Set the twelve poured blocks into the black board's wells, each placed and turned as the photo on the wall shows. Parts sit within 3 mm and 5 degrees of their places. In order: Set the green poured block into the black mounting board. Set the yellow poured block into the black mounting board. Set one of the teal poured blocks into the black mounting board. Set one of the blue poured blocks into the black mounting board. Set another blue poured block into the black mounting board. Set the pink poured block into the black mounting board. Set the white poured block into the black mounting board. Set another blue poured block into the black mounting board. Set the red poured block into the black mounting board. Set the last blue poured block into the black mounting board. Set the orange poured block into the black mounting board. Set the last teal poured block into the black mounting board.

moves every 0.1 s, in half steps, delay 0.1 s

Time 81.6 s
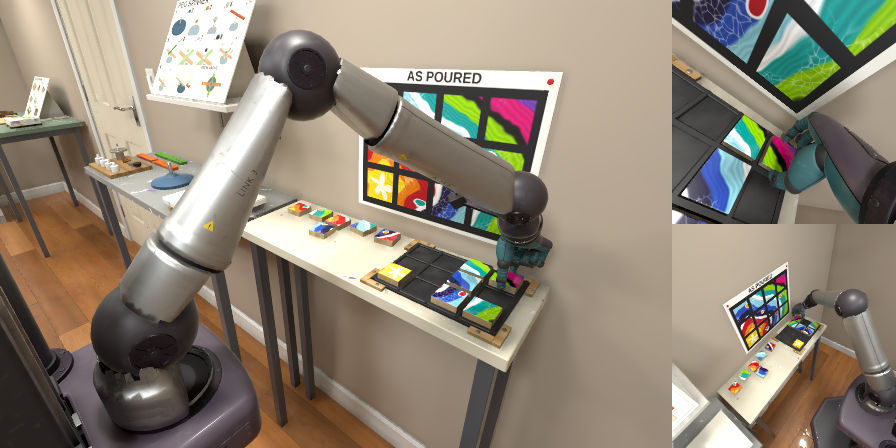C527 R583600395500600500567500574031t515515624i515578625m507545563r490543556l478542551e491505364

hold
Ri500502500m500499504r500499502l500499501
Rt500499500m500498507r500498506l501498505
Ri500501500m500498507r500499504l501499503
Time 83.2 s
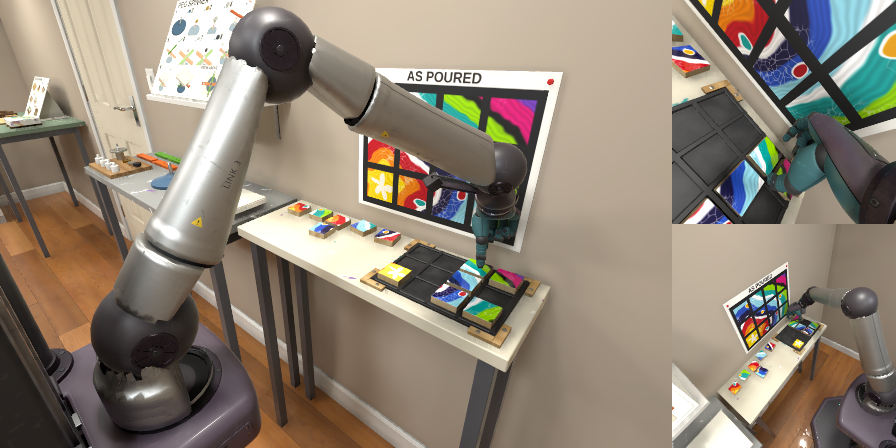C527 R571590405507600497541499591036t515511624i515582625m507544574r490540566l479539559e483499362

R404498579497452488500
R404498579499452490500
R404498579499452490500
R405498581499452490500
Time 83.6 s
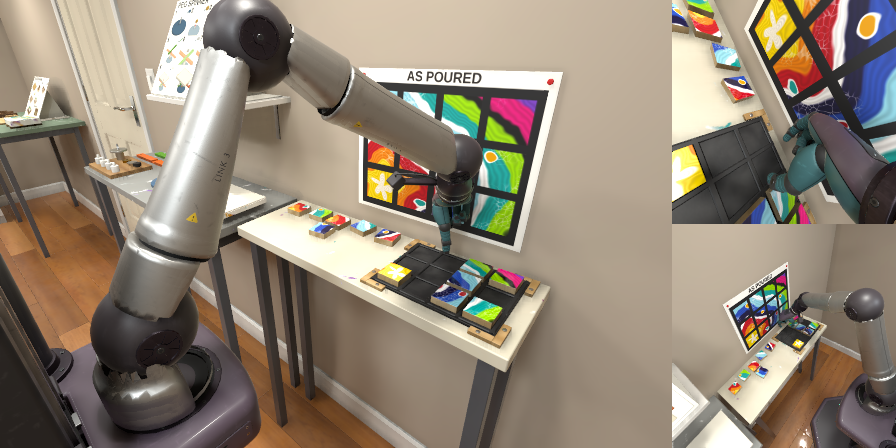C527 R553590421515599499510500599036t515511624i515582625m507544574r490540566l479539559e476495362

R405500581501452489500
R405500581503452489500e481496512
R407502581503452489500
R409504580503452489500
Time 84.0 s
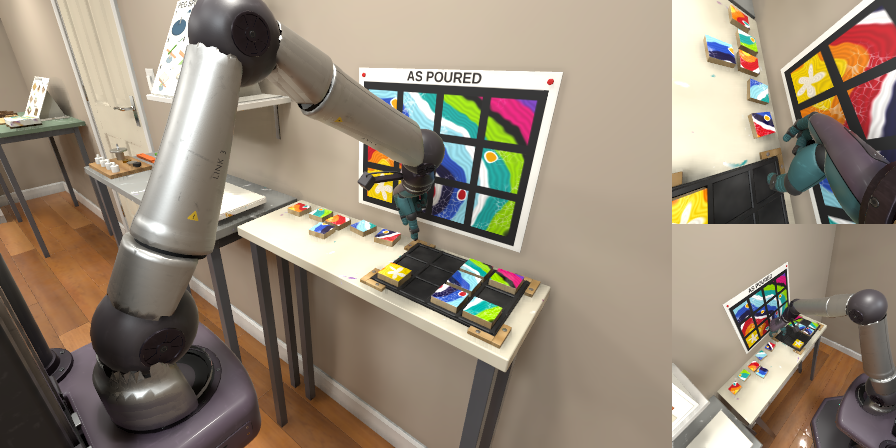C527 R540590434521598503485500599036t515511624i515582625m507544574r490540566l479539559e473494363

R415510581503452489500
R422516576505452490500
R432522569505454490500
R448524557506456492500
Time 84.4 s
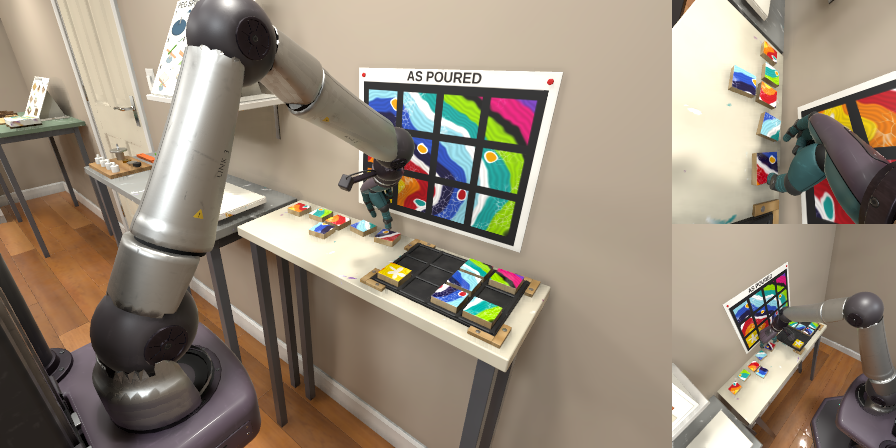C527 R523592450526596513454500589036t515511624i515582625m507544574r490540566l479539559e473496367

R465520543506464492500
R478518531505472495500
R487510520503482497500
R495506510
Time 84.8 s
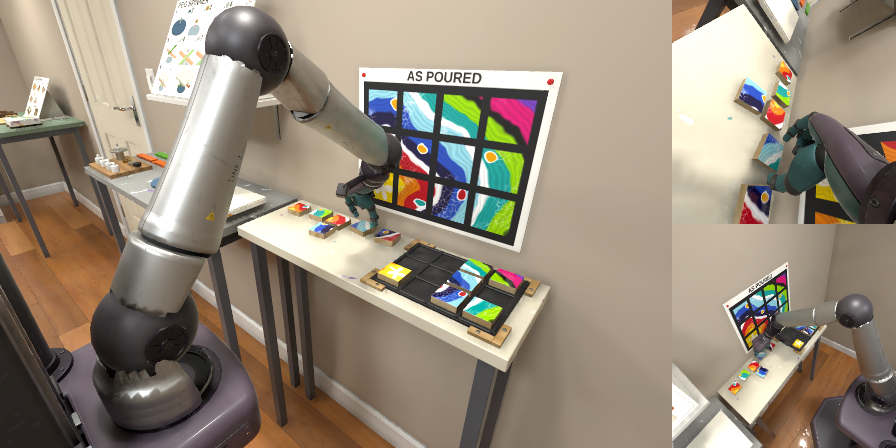C527 R517596458526594521437501578036t515511624i515582625m507544574r490540566l479539559e476499371

R499502502502496499500
R499502498
R499502498
hold
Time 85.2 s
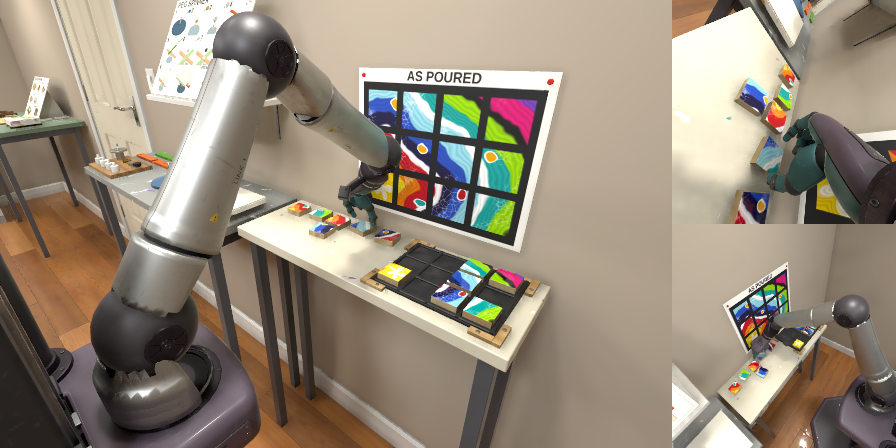C527 R517596459526594522435500576036t515511624i515582625m507544574r490540566l479539559e477499371

R499500498
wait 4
R501498496
hold
hold
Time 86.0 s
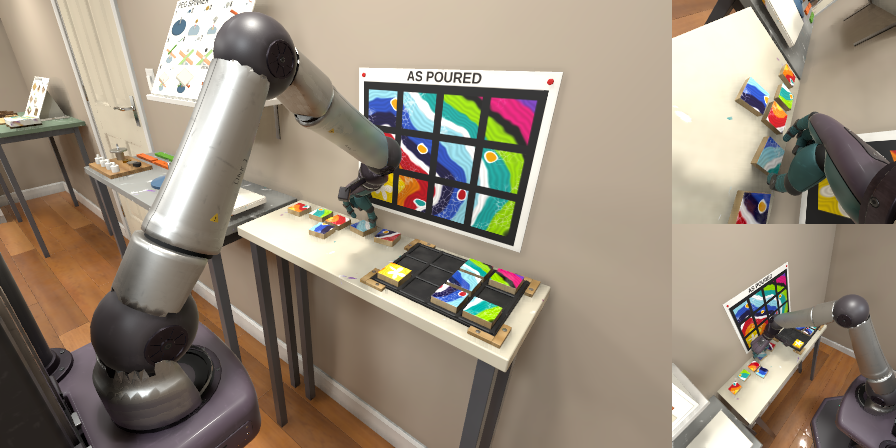C527 R517597459526594522435500576036t515511624i515582625m507544574r490540566l479539559e477499371

hold
R501510498
R501520498
R501526496
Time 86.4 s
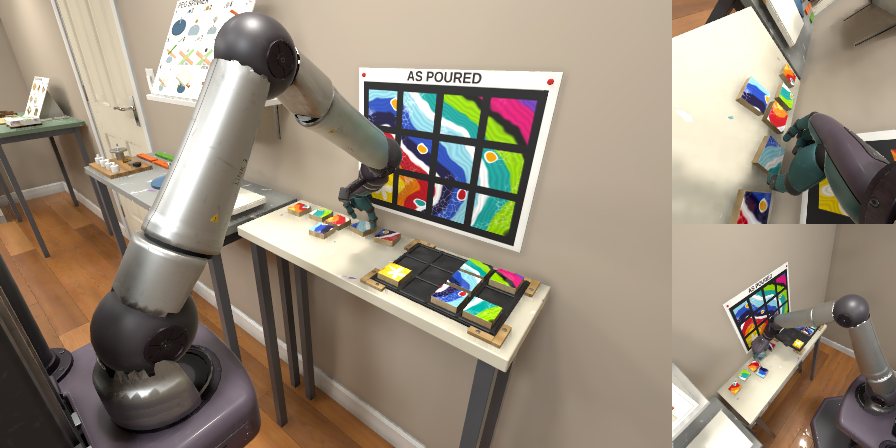C527 R517598458526594522435500576036t515511624i515582625m507544574r490540566l479539559e477500371

R499522498
hold
hold
hold
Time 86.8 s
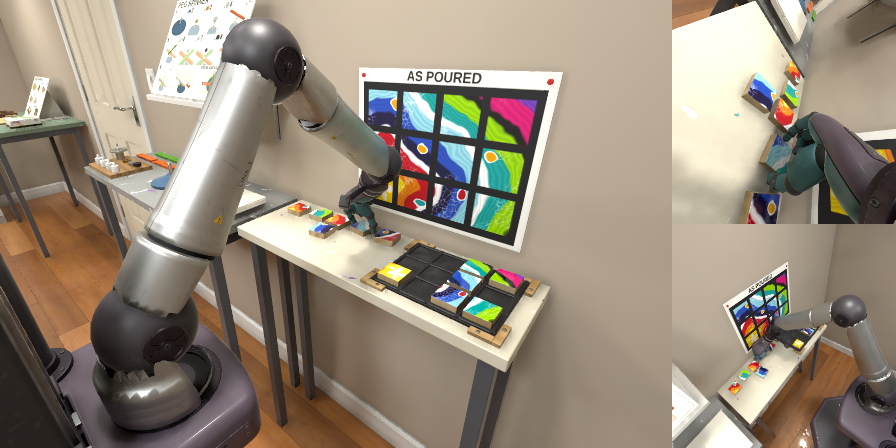C527 R517601459526594522435500576036t515511624i515582625m507544574r490540566l479539559e479501372

hold
Rt500505500i501495500
hold
Ri500495500
Rt500504500i500495500
Ri500496500
Rt500509499i501492499m500500497r500500497l500500498
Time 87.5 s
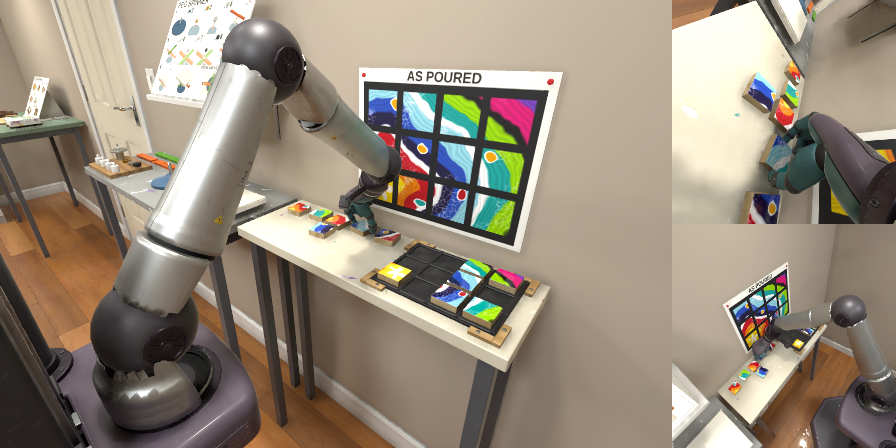C527 R517601459526594522435500576030t515515625i515577626m507544574r490540566l479539559e479501372

Rt501513498i502488498
Ri501488498m500500497r500500497l501500497
R499496496t501514498i501486498m500500497r500500497e493500504
R499488496m500500497l501501498
R499478498m500500497r500500497l500500498
